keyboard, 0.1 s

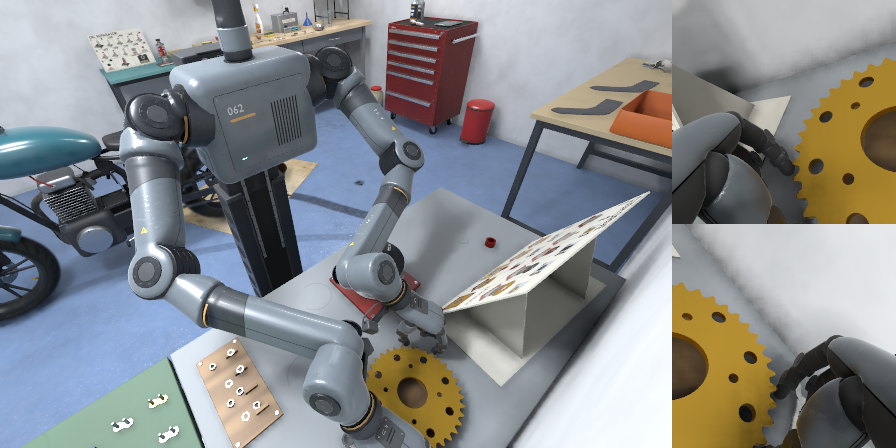R 69 643 140, 2 100 -1, 85 -2 -53, 27, tips 17 16 124, 26 76 125, 6 44 75, -13 40 67. L 145 642 337, 2 100 -1, -98 2 20, 28, tips 17 -16 124, 26 -76 125, 6 -44 75, -13 -40 67. Base. Camera 668, -4 66 75, 100 6 0

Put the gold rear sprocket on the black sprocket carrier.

R> d2 w2 L> a1 s3
